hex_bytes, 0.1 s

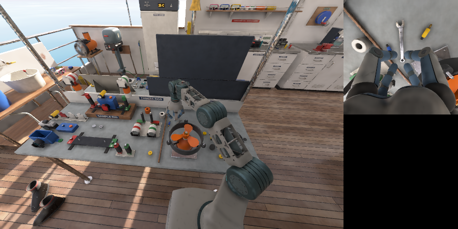R 23 620 597, -1 100 1, 12 1 -99, 31, tips 0 -25 157, 25 0 157, 0 25 157, -25 0 157. Base. Head 9 45. Camera 734, 0 71 71, 100 0 0

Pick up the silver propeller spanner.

8227F1858800800800CE8800800800800800800800800800800800800800800800800800
